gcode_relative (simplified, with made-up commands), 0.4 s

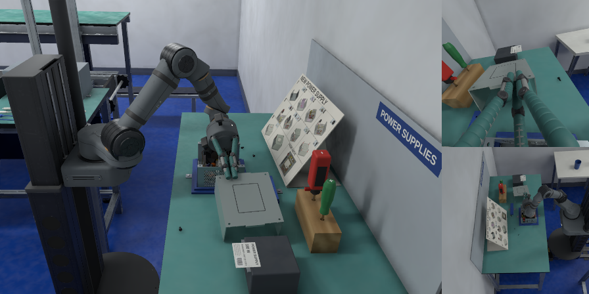R 484 -216 123, 11 -95 -30, -84 -25 48, 7. Base. Camera 400 -1067 688, 5 87 -48, 100 -4 3

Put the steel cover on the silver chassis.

G91 G1 X-1.9 Y7.9 Z17.1 A0.0 B-0.2 C-0.2 S0.0
